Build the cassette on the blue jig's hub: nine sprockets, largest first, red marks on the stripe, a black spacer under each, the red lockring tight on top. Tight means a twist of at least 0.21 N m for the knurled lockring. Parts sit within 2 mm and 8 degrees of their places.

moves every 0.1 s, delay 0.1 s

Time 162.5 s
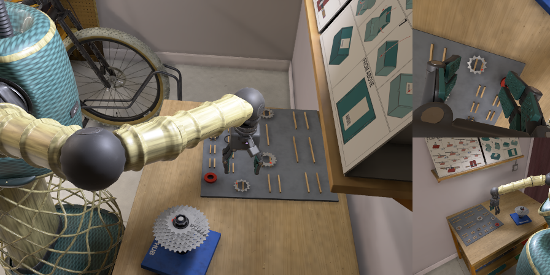C542 R529731475498600501400498505076e451638392

R530522538
R529522537
R529523537
R527523535
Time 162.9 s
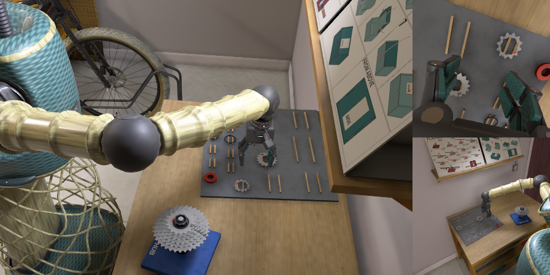C542 R542740492498600501400498505076e465644409

R522520528
R515514519
R507507508
R502502502
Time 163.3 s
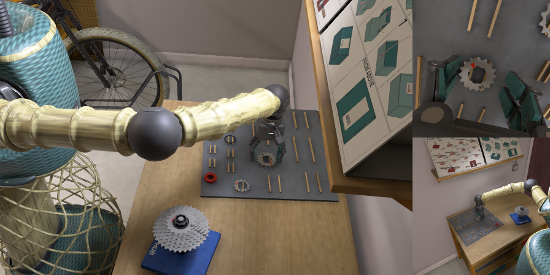C542 R552749504498600501400498505076e474651422

hold
hold
R500503500
R500507500
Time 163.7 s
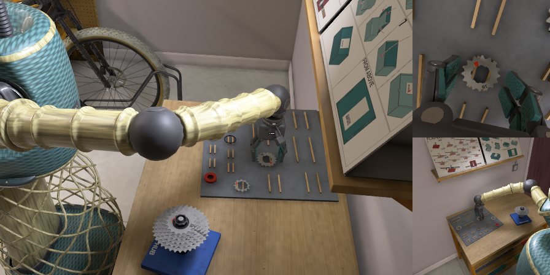C542 R553749505499600501400499505076e474651423

R500508501
R500506501
R500503500
hold
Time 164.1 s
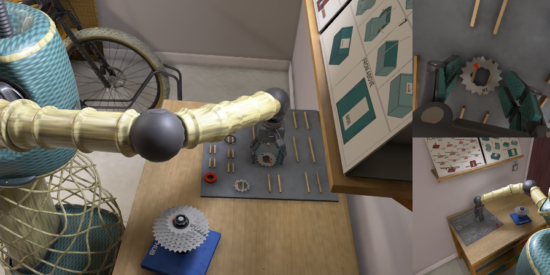C542 R553752505499600501400499505076e475653423

R500500500499500500483
hold
hold
hold
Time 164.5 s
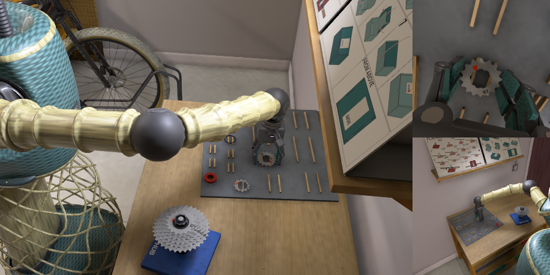C542 R553752505499600500400499505065e475653424

hold
R500499500500500500492
hold
hold
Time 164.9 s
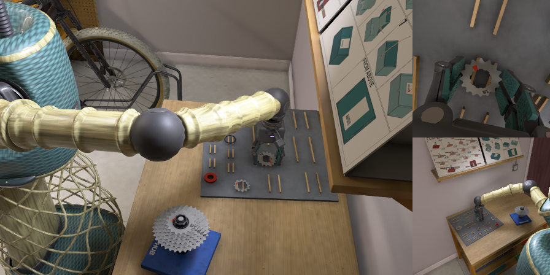C542 R553752505499600500400499505064e475653424

R500500500
R500498500
R498489498500502500500
R494478494500506500500
R486471484500513500500
R479469474500519500500
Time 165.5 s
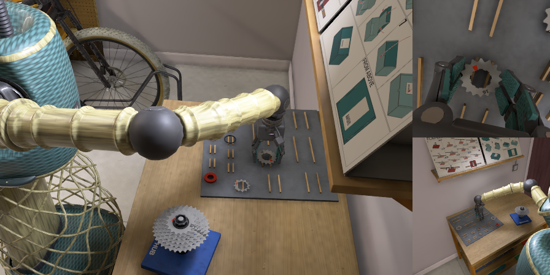C542 R552748504499600500400499509064e474650422

R474473466501525500500
R472477463501530500500
R471480463500532501500
R471480463500533501500
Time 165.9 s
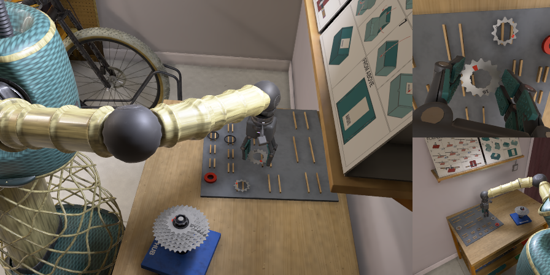C542 R541736491501600501410500544064e463638408

R471481463500533501500
R471480462500533501500
R470481463499533501500
R470481462499534501500
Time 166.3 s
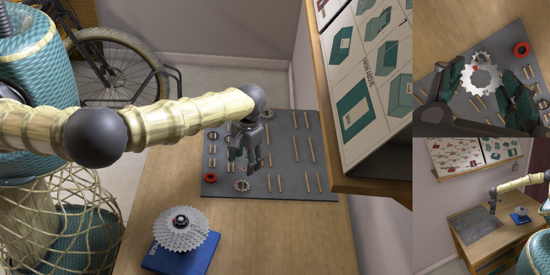C542 R529728475500600501441500581064e448629395

R470481462500534501500
R470482462500533501500
R470484461499533501500
R470486461499533501500
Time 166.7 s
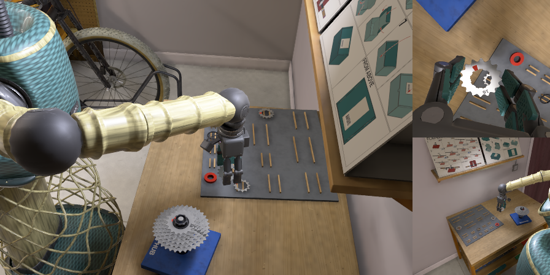C542 R515719458500600501488500599064e431621383

R469488461500533501500
R468490460500533500500
R468494459499533501500
R469498460499533501500
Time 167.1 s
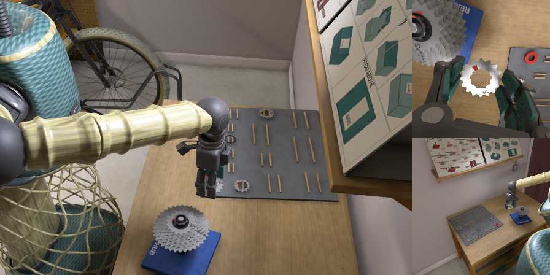C542 R502714441500600500537499593064e412617372

R470502461500531501500
R471504462500528501500
R476506469499523501500
R483507479499517501500
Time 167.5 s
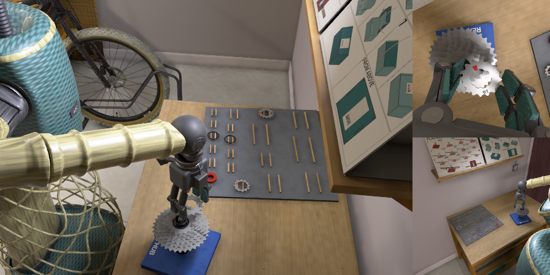C542 R489714425500600501574500567064e393619362

R492507490499509501500
R498506497
hold
hold
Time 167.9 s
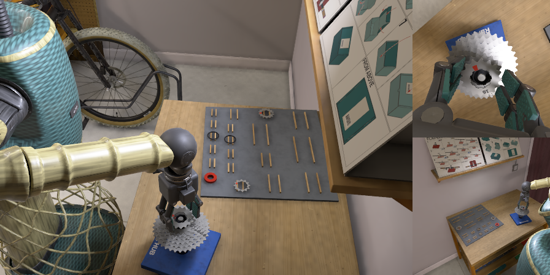C542 R484717419499600500584501554064e388621360

hold
hold
hold
hold
R500503501
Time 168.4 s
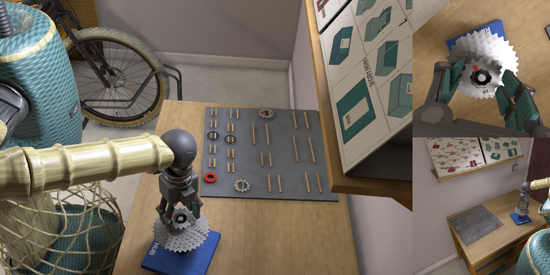C542 R484718419499600500584501554064e388621360

R500505502
R501504501
hold
hold
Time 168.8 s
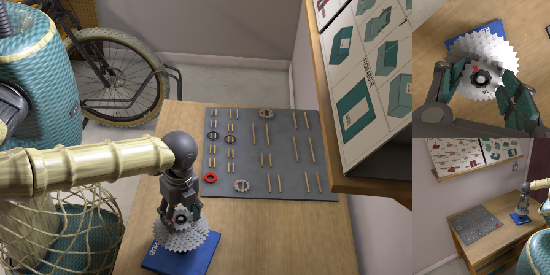C542 R485719419498600500584501554064e389621360

R500500501
R500501501
R499501500
hold
hold
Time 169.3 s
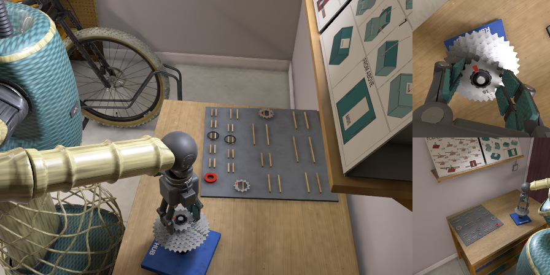C542 R484720419499600500584501554064e389621360

R500503501
R500505501
hold
R500501501
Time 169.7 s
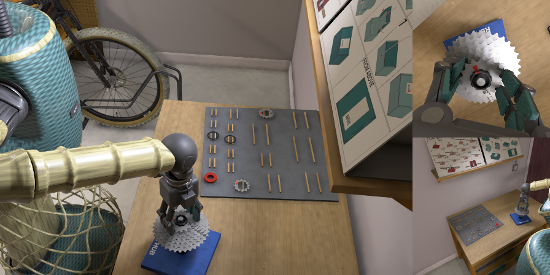C542 R484721419498600500584501554064e389621360

hold
hold
R500500500500500500510
R500500500500500500509
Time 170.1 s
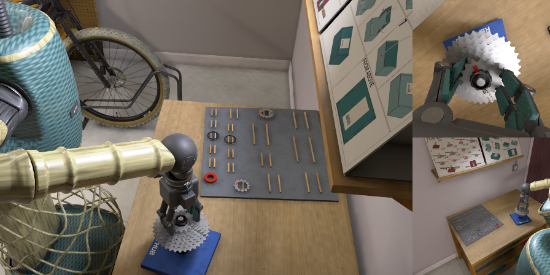C542 R484721419499600500584501554064e389621360

hold
hold
R500499501
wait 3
R500488501e496500499
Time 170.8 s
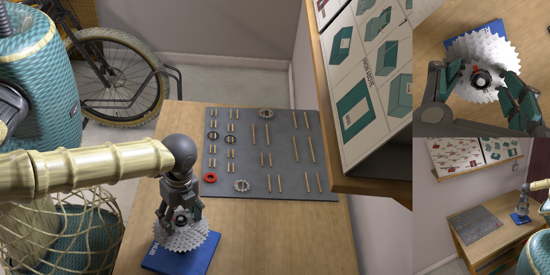C542 R484721419499600500584501554073e389622360

R501477505500501500500
R505476517500503500500
R510483532500505500500
R516493544500507500500
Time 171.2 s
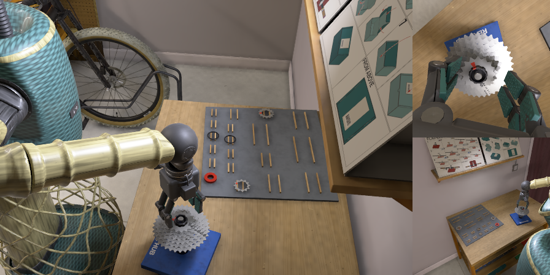C542 R485714422499600500585501553073e389619361

R518502551500509500488
R518507552500511500500
R517511552501511500500
R517513552501511500500
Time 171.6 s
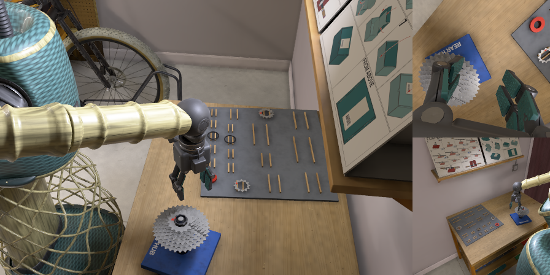C542 R493714442498600499591502541061e406608375

R517515552501511499488e542491538
R518516552501511499500e542494539
R517518551500511499500e541496542
R517519551500511499500e539497544
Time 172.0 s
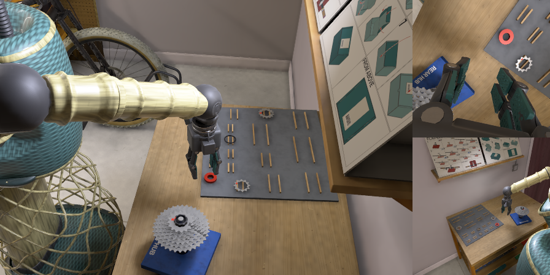C542 R500720465498600500597502525049e425603392

R517519550501511500500e537499544
R517519550501511500500e535501545
R517519549501512499500e533503546
R517520549501511499500e531506546
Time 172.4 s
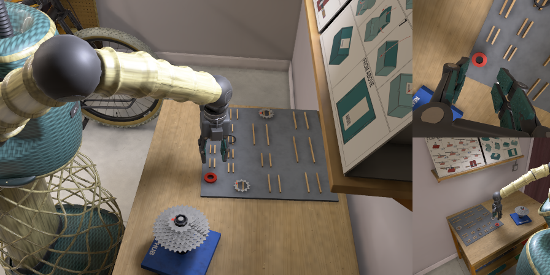C542 R508728486498600500600502509049e442603413

R517520549500511499500e530508547
R517521550500511499500e528510548
R517521550501511499500e527511549
R516522548501511499500e524514547
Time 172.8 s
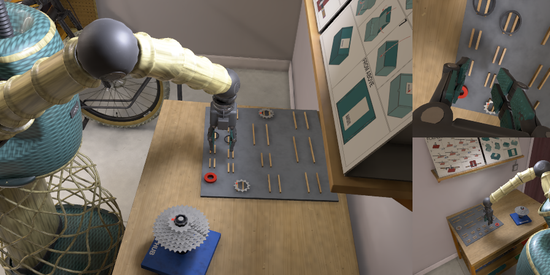C542 R515737508498600500600502492049e455606434

R515522545500510499500e522516545
R513520536500508500500e517515537
R510514526501505500500e511511525
R504508513501503499500e505506512
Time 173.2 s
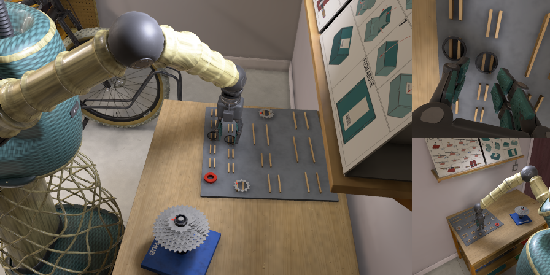C542 R522746527498600499597502477049e465613453

hold
R500499499
hold
hold
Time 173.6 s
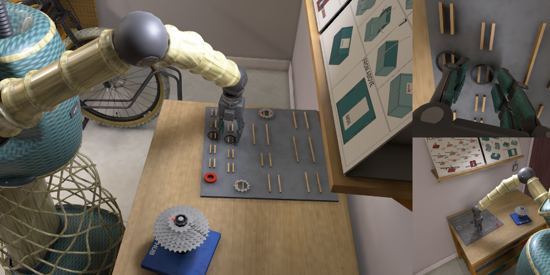C542 R523748530499600500597501474049e466614456

hold
R500503499
R501507498
R501508499
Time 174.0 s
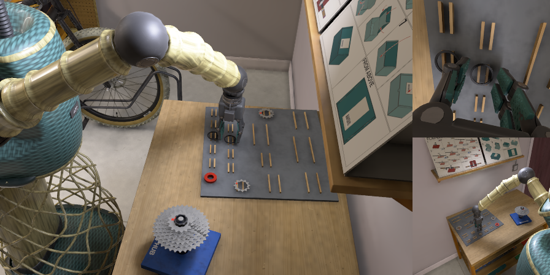C542 R523749530499600500597501474049e466614456

R501506500
R500503500
R499501500
R499501500500500500483
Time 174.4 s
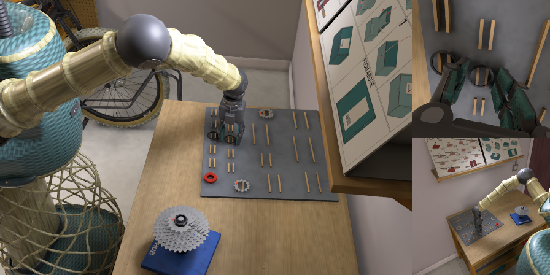C542 R523751529499600500597501474049e467616457

R500500500
hold
hold
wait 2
R498488497500500500490
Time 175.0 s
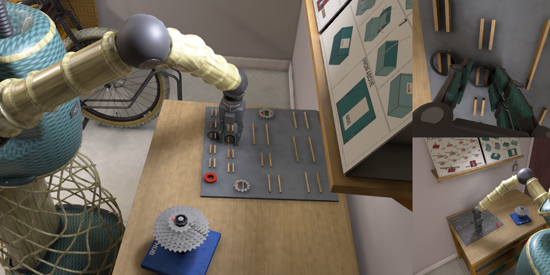C542 R523751529499600500597501474039e467616456

R496476491
R492469477
R488470465
R486474457
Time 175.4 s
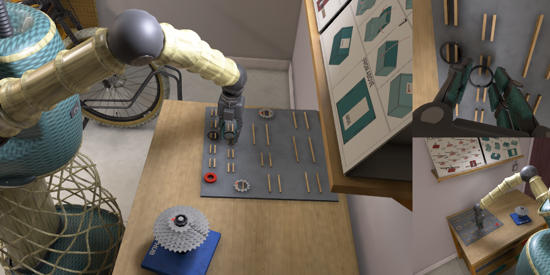C542 R521743525499600500597501475039e463610451

R485479454
R484481452
R484481452
R484481453
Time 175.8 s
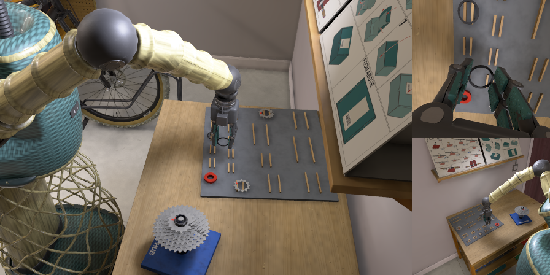C542 R515733505500600501597501475039e452602433

R484482453499500501500
R484481452
R484481452
R484482452
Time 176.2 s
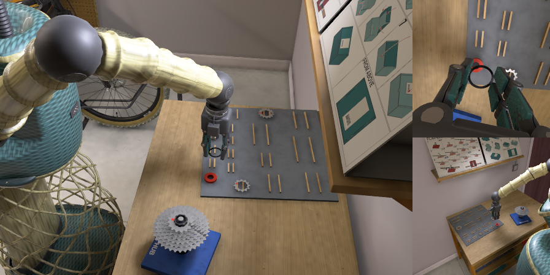C542 R509726487499600501597501475039e438597416

R483483452
R484484451
R484485451
R483487450e463505463
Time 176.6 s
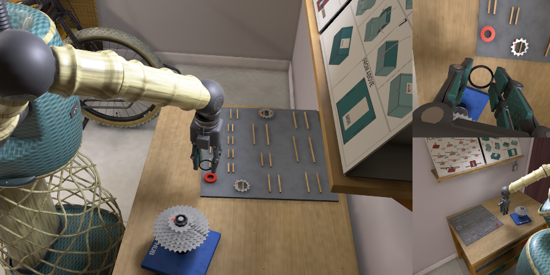C542 R500717464499600501597501475039e422595399

R483490450e463508464
R483494450
R483497449
R483501450
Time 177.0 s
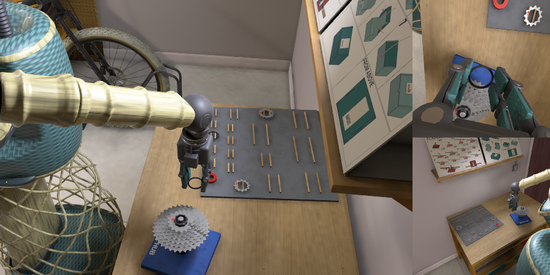C542 R493713442499600501597501475039e404599383

R484504452
R488506461
R492507473
R496507486
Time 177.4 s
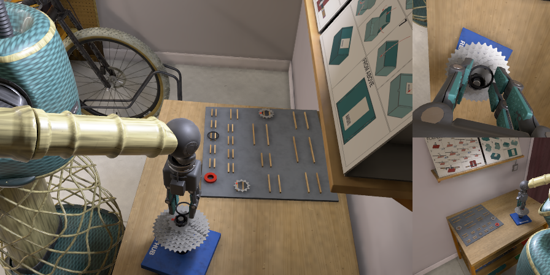C542 R486714422499600501597501475039e390605371

R499505496
hold
hold
hold
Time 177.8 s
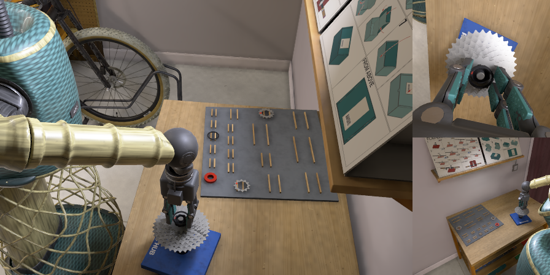C542 R485717419499600500597501475039e389606370

R499503500
R499506501
R500505500
hold
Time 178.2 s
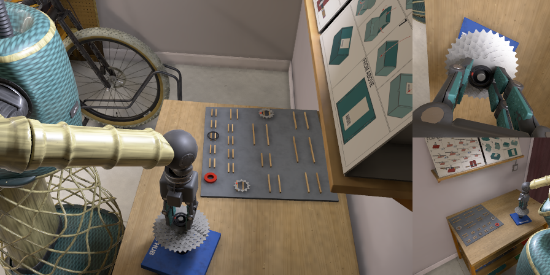C542 R485718419499600500597501475039e389606370

R501501501e502503498
hold
R500501501
R499502500
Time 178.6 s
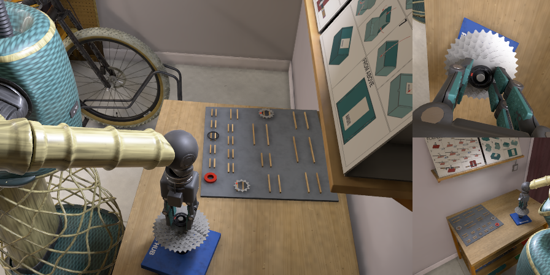C542 R485718419499600501597502475039e390607369

R499502500500500500500
hold
hold
R500501500
R500502500
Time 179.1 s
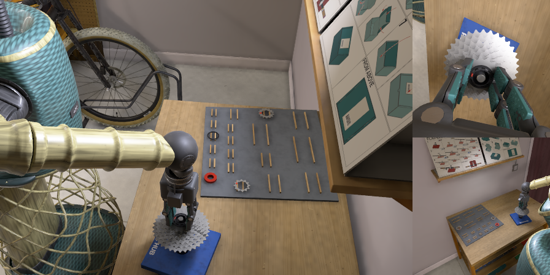C542 R485719419499600501597501475039e390607369

R500502501
hold
hold
R500500500500500500510
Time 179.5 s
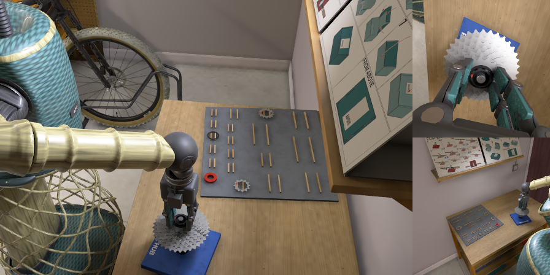C542 R485720419499600501597501475039e390607369

R500500500500500500509
hold
hold
hold
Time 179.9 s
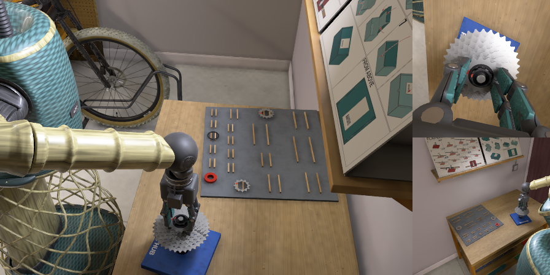C542 R485720419499600501597501475048e390608369

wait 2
R501489503
R503480507
R509480520
R516487534500499500500
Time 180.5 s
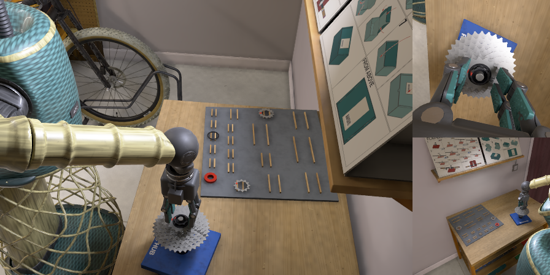C542 R485715420499600501597501475048e389606370

R522496544
R524503547500498500520
R524506548500498500500
R524508549500498500500
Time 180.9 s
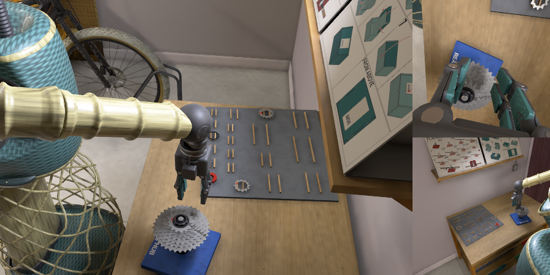C542 R494713437499600500597501477048e403600381

R523510549501498500500
R524510549501498499500e540502531
R523511548501498499500
R524511548501498499500
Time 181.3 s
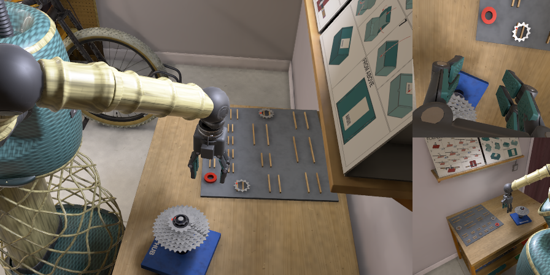C542 R504717458498600500598502479068e422598396

R524512548500498499500
R524512548500498500500
R523512548501498500500
R523513548501498499500
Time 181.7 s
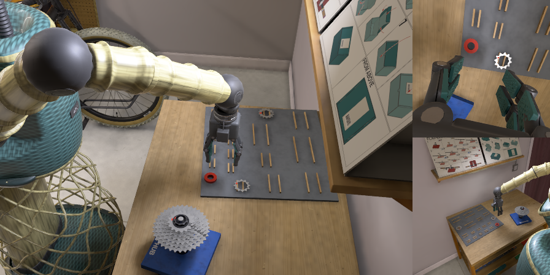C542 R513721476498600500598502482068e439600412

R524513547501498499500
R524512548500498499500
R524512548500498499500
R524512548501498499500
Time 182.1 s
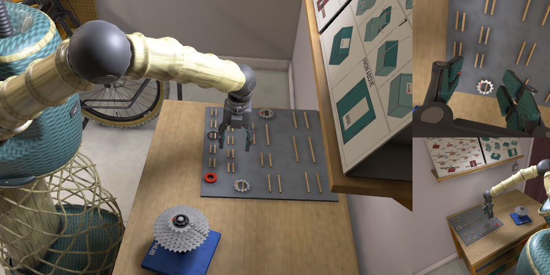C542 R525727499498600500599502485068e453605429

R523512547501498499500
R523512547500498499500
R524513547500498499500
R524513547500498499500
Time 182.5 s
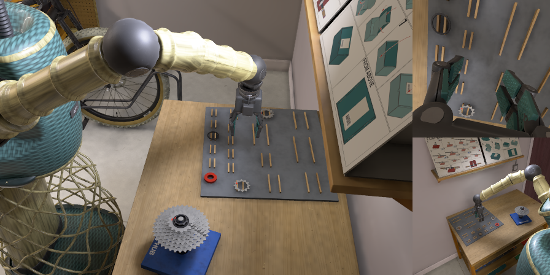C542 R535732520498600500599502489068e464613446

R524513547501498499500
R524513547501498499500
R523513546500498499500
R523515546500498499500
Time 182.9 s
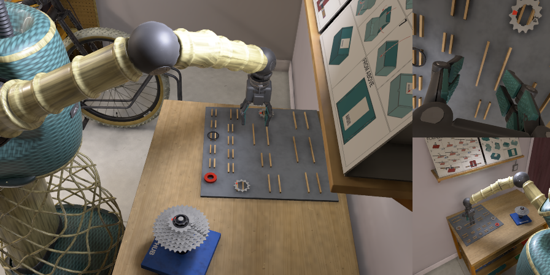C542 R546738540498600500600502492068e473624464

R523517545500498499500
R522517543
R518515534500499499500
R513512524
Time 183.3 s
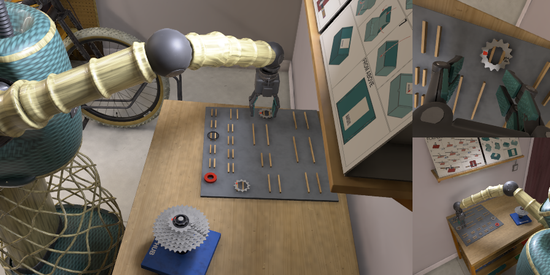C542 R556745560498600500600502494068e479639482

R507506511
hold
hold
hold
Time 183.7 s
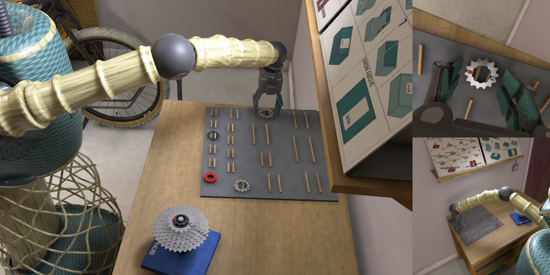C542 R559749566498600500600502495068e480645489

R500504500
R501508499
R501509499
R500506499
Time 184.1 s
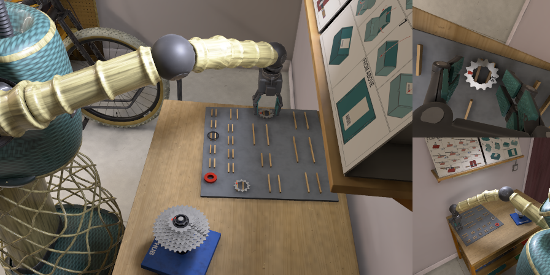C542 R559750566499600500600501495068e480646489

R499503500
hold
R500500500500499500483
hold
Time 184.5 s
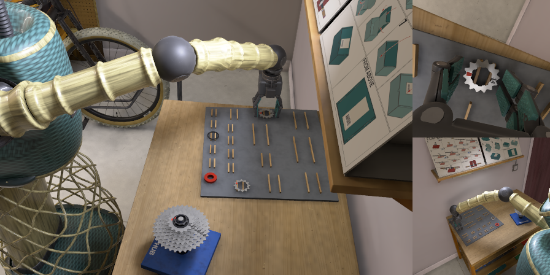C542 R559752566499600500600501495068e481647489

hold
hold
hold
R500500500500500500492
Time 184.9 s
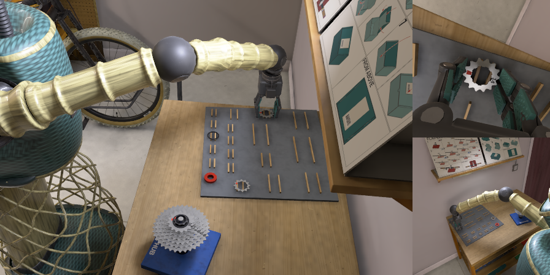C542 R559752566499600500600501496057e481647489

hold
hold
R498489497
R495478491500501500500
